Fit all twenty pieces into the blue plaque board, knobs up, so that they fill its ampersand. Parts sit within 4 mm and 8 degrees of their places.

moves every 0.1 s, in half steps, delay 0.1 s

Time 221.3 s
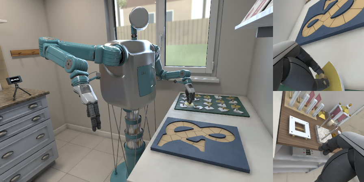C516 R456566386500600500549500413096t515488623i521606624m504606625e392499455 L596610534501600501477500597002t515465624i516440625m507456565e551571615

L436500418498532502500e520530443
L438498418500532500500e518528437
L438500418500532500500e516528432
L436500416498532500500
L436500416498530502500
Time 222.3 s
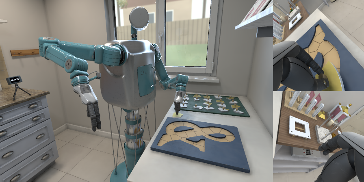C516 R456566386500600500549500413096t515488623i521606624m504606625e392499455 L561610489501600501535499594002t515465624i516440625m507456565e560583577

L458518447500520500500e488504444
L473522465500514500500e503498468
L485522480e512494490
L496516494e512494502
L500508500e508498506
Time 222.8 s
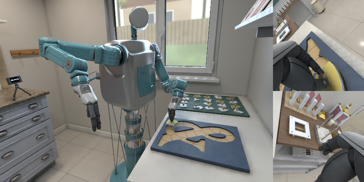C516 R456566386500600500549500413096t515488623i521606624m504606625e392499455 L551615476500600501550499586002t515465624i516440625m507456565e560583564

L500502500498500500500
hold
hold
L502506500500502500500
L504510498
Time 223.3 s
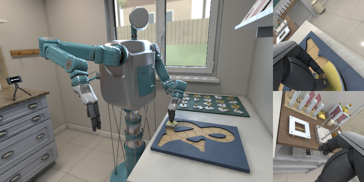C516 R456566386500600500549500413096t515488623i521606624m504606625e392499455 L551616476500600500550500586002t515465624i516440625m507456565e561583565

L504510498500502500500
L502508500
L500508500
L500510500
L498510498500496500500
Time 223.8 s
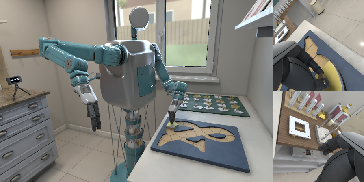C516 R456566386500600500549500413096t515488623i521606624m504606625e392499455 L552618476500600500552500586002t515465624i516440625m507456565e561583564

L496510496500494500500
L496508496500494500500
L496508498500494500500
hold
hold
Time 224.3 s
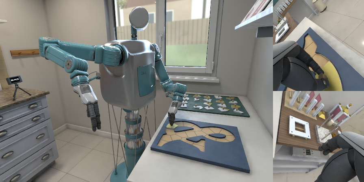C516 R456566386500600500549500413096t515488623i521606624m504606625e392499455 L551621475500600500548500588002t515465624i516440625m507456565e559584565

Lt501496499i501504499m500499499
L500500500502500500500t500499500i500502500m500500499
Lt500501500i500499500m500501500
Lt500501500i500499500m500501501
L500494500t500502500i500498500
L500484500t500502500i499498500
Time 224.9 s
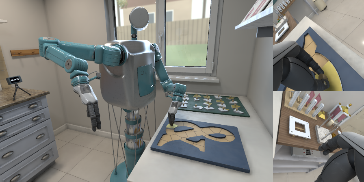C516 R456566386500600500549500413096t515488623i521606624m504606625e392499455 L551621475500600501547499588004t515467624i516439625m507457565e559584565

L502474500
L502468502t500502500i500499500m500500502
L508466514500494500500i500499500m500502504
L519470531500486500500m500502504
L536480555500478500500t500501500m500501504
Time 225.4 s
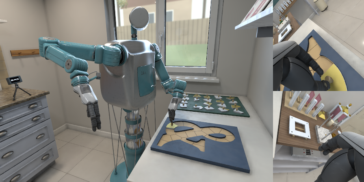C516 R456566386500600500549500413096t515488623i521606624m504606625e392499455 L552614476500600500546499589007t515469624i515437625m507457568e561583565

L548492575500470502500
L555498586500466502500
L559500592500462500500m499499502e483488599
L561500594500462498500e479482599
L561500594502462500500
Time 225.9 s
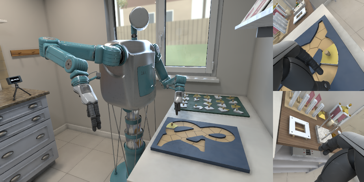C516 R456566386500600500549500413096t515488623i521606624m504606625e392499455 L565611496499600500519500598008t515470624i515437625m507458572e559581587

L561502594502462500500m500499501
L561502592500462500500m500499501
L559500594500462500500m500499501
L559500594502462500500e468458573
L561502594502462498500e464460563
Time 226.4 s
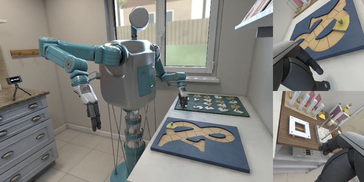C516 R456566386500600500549500413096t515488623i521606624m504606625e392499455 L581611522499600500484500599009t515470624i515437625m506457574e554572612

L561502592500460498500e466460557
L561500594500460500500e465462549
L561500594502462500500e465470537
L561502594502462500500
L559502594502462500500
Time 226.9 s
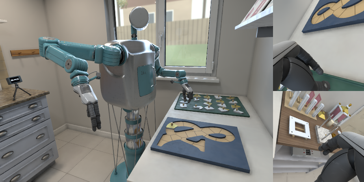C516 R456566386500600500549500413096t515488623i521606624m504606625e392499455 L597611547499600500450500586009t515470624i515437625m506457574e544561627

L559500594502462498500
L561500594502462498500
L561500594500462500500
L559502592500462500500
L561502594502460500500
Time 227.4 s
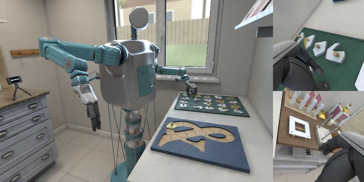C516 R456566386500600500549500413096t515488623i521606624m504606625e392499455 L614611573499600499423500563009t515470624i515437625m506457574e538557631

L561500594502460500500
L561500592502462500500
L559500592502462498500
L559502592502462498500
L557506590500464500500
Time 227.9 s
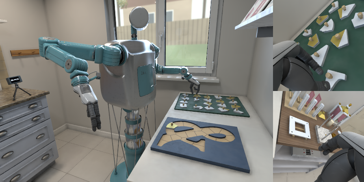C516 R456566386500600500549500413096t515488623i521606624m504606625e392499455 L630611598499600500405500532009t515470624i515437625m506457574e540558630

L552508579500468500500
L542508563502474500500
L525508539502484498500
L513506520502492498500
L504504508
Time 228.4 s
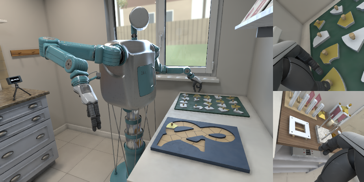C516 R456566386500600500549500413096t515488623i521606624m504606625e392499455 L642613617499600499400499506009t515470624i515437625m506457574e547558628

L502500502
hold
hold
L502512500
L502526500
L502532500
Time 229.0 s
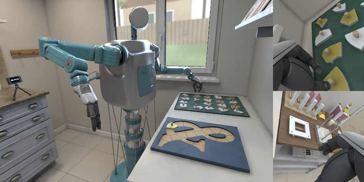C516 R456566386500600500549500413096t515488623i521606624m504606625e392499455 L643614618500600500400500505009t515470624i515437625m506457574e547559628

L500530500
L500526500
L500518498t500497500i500503500
L500512500t500495500i500505500
Li500505500
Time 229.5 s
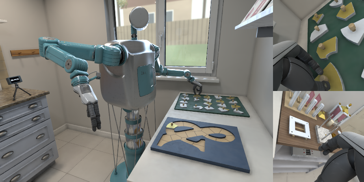C516 R456566386500600500549500413096t515488623i521606624m504606625e392499455 L643621618500600500400500505008t515469624i515437626m506457574e548561626

Lt500496500i501506500
L500500500t500498499i500503499
Lt501494498i501506498m500500498
Lm500500497
Lt501492498i501507498m500500497
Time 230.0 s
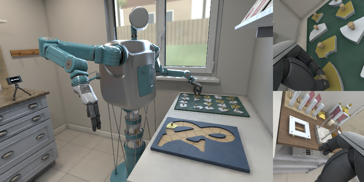C516 R456566386500600500549500413096t515488623i521606624m504606625e392499455 L643622618500600500400500505003t515466624i516442626m506456573e548561626

L500498500m500500497
L500490500m500500497
L500480500m500500497
L498466498
L496458494500502500500t500493498m500500497
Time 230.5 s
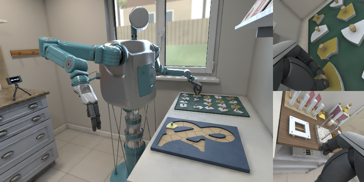C516 R456566386500600500549500413096t515488623i521606624m504606625e392499455 L643619618500600500400500505002t515466624i516442626m506456568e548561626

L492456484500508500500
L485462472500516500500
L475474459500526500500m500499498
L468486447500532500500
L464496439500534502500
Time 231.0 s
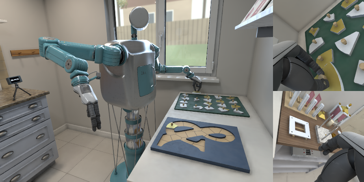C516 R456566386500600500549500413096t515488623i521606624m504606625e392499455 L638610611500600500402500519003t515466624i516442626m506455565e545557630

L464500437498536502500
L464500437498538500500
L464500437500538500500
L464500437500538500500
L464500437498538500500
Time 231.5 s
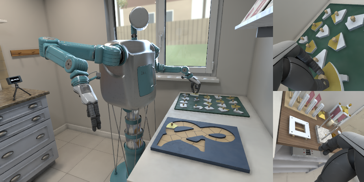C516 R456566386500600500549500413096t515488623i521606624m504606625e392499455 L629609594500600501414500551003t515466624i516442626m506455565e542555632

L464500437498536500500
L462500437500536502500
L462500437500538502500
L464500437500538500500
L464500437498536500500
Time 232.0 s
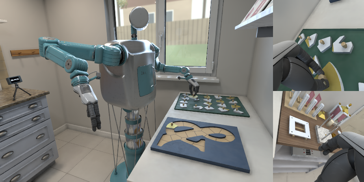C516 R456566386500600500549500413096t515488623i521606624m504606625e392499455 L619610576500600501437499578003t515466624i516442626m506455565e544553633

L464498437498536500500
L464500437500536500500
L464500437500538500500
L464500437500538502500
L464500437498536502500
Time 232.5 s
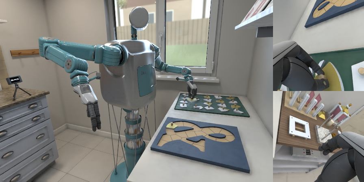C516 R456566386500600500549500413096t515488623i521606624m504606625e392499454 L609610559500600501468500595003t515466624i516442626m506455565e551552632

L464500437498536500500
L462498437500538500500
L462498437500538500500
L464500437498536500500t502493499
L464500437498536502500
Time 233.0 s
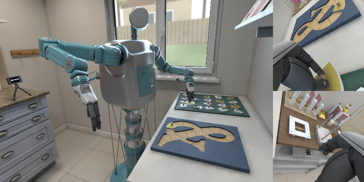C516 R456566386500600500549500413096t515488623i521606624m504606625e392499454 L599610542501600501502499600003t515466624i516442626m506455565e561554626

L464500437500538502500
L464500437500538500500
L464498437500536500500t500495498i501505498m500501500
L464498437500536500500t500496499i501504499m500501502
L464500437498536500500
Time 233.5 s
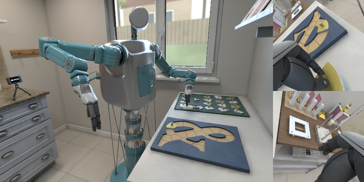C516 R456566386500600500549500413096t515488623i521606624m504606625e392499454 L589609525500600501536499593003t516466625i516441626m506455565e569563612

L462500437498536500500m500500502
L462500437500536500500
L464500437500538500500
L464498437500538502500
L464498437500536502500
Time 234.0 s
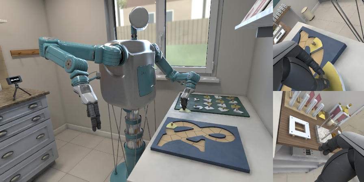C516 R456566386500600500549500413096t515488623i521606624m504606625e392499454 L579610508500600500566500575003t516466625i516441626m506456567e576570593

L464500437500536500500
L462500437500536500500
L462500437500536500500
L466504439498534500500
L468512445498532500500t499495498i500506498
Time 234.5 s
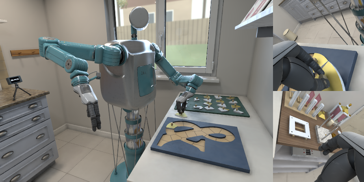C516 R456566386500600500549500413096t515488623i521606624m504606625e392499454 L569610491500600500587500549003t516466625i516441626m506456567e579572570

L475520459500524500500t500493498i501508498
L483522472500516500500t500492498m500500499
L494520486i501508498m500500498
L498516496t500494498i501506498m500500499
L500510500500500500500t500495498
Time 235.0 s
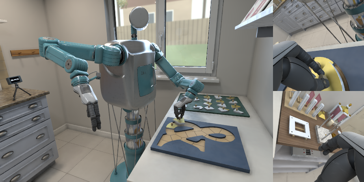C516 R456566386500600500549500413096t515488623i521606624m504606625e392499455 L565615483500600500594500534002t515465625i516442626m506456566e578571556

Lm500500501
Lm500500502
Lt500494499i500505499
hold
L498504502500506500500
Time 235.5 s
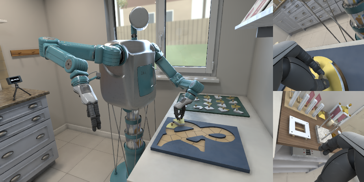C516 R456566386500600500549500413096t515488623i521606624m504606625e392499455 L564616483500600500594500534003t515466625i516441626m506456568e577571556

L498508504500512500500
L498510502498510500500
L498510500
L498508500
L500508500
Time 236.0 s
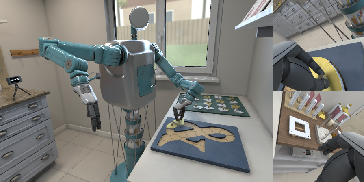C516 R456566386500600500549500413096t515488623i521606624m504606625e392499455 L564618483500600499596500528002t515466625i516441626m506456568e577571556

L498510500502496500500
L494510500502494500500
L494508498500494498500
L496508498498496498500
hold
